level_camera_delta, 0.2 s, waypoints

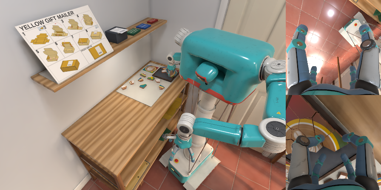R 247 922 1352, 10 98 14, -58 18 -79, 54, tips 0 -34 123, 34 0 123, 0 34 123, -34 0 123. L 158 755 421, 0 100 0, -64 0 77, 126, tips 0 73 123, 73 0 123, 0 -73 123, -73 0 123. Base. Camera 1797, -3 66 75, 100 5 0

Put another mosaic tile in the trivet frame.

R487490495502525505499t500500500i500500500m500500500r500500500 L500500500 B500500500
